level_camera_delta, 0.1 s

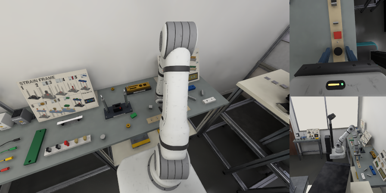R 176 704 469, 36 92 13, 34 0 -94, 51. Base. Camera 734, 0 75 67, 100 0 0

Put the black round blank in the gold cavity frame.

R500500500500500500496 B500500500
